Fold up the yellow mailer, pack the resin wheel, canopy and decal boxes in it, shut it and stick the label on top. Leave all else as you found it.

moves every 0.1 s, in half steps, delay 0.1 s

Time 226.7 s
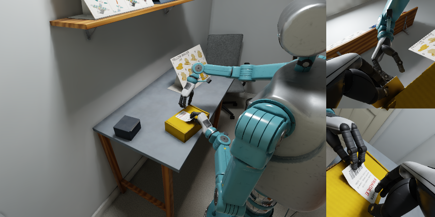C537 R526657459500600500428500430026t515527624i521567626m504567625e612614470 L534663437452545575524589462000t515458624i521446625m505448625e547658320

R464518464
R478512477
hold
hold
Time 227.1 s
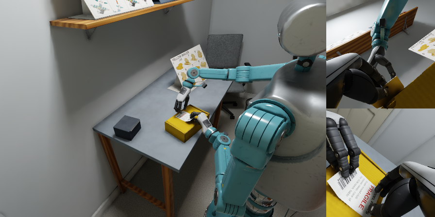C537 R519660453500600500428500430026t515527624i521567626m504567625e605614466 L533663437452545575524589462000t515458624i521446625m505448625e547658320

hold
hold
hold
L502498500
hold
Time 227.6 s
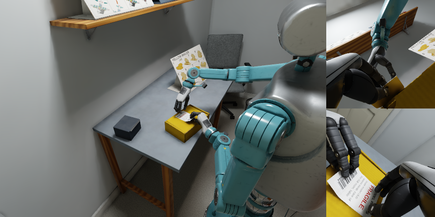C537 R520660453500600500428500430026t515527624i521567626m504567625e605614466 L534663437452545575524589462000t515458624i521446625m505448625e547658320

hold
hold
R501514496 L500502500
R504526493 L500502502
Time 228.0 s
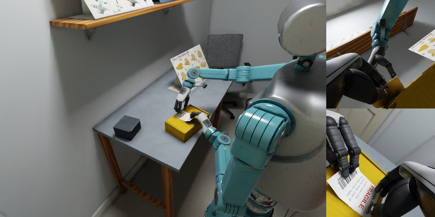C537 R520660453500600500428500430026t515527624i521567626m504567625e605614466 L534663437452545575525589462000t515458624i521446625m505448625e547658320

R504528493
R501522496 L500502502
R500520498500498500500 L498502502500498500500
R502524498
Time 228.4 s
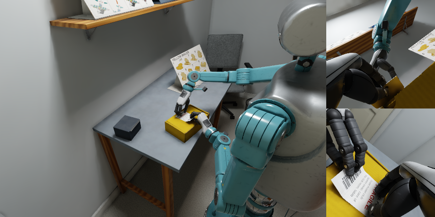C537 R520665452499600500428500430026t515526624i521566625m504567625e606617465 L534663437452545575525589462000t515458624i521446625m505448625e547658320

L498500502500500500500
R502522500i501502500 Lt501494498i500503499m500502499
L497500504t500498500i500501500m500501500
Rt499501501 L497498504t500501500i500499500m500499500
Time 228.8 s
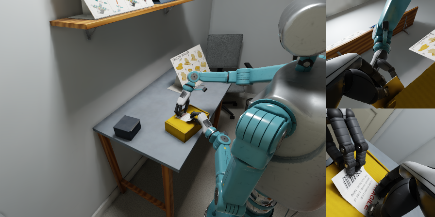C537 R520665452499600500429500430026t516526624i521566625m504567625e605617465 L534663437451545575525589462000t515458624i521446625m505448625e547658320

L497496504t500501500i500499500
Rt500505500i499497500m500499500 L497494504t500499500i500501500m500501500
Rt500509498i499493499m500497499 L497494505t500500499i500500499m500499500
Ri499494499 L497496505t500503500i500497500m500496500
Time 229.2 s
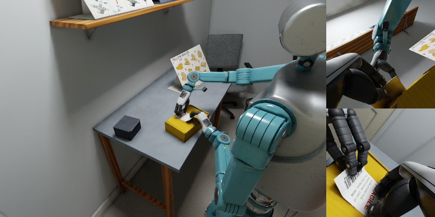C537 R520665452500600501429500430025t516526624i521566625m504567625e605617465 L533662438451545575525589462000t515459624i521445626m505447625e547658321

Rt500507499i500499500m500499500 L497498504t500510500i500491500m500491500
Rt500504499i500502500 Lt501511500
Rt500502500i500503501m500502501 Lt501510500i500496500
Rt500501500 Lt501507500
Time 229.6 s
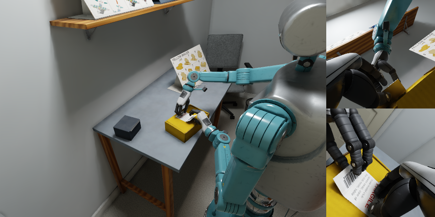C537 R520665452500600501429501430021t516528624i521562624m504564624e605617465 L533661438451545575525589462016t515469624i521437625m505439625e548658321

Ri500503501
Lm499499500
Rt499500501i500504501 Lt500499500
hold
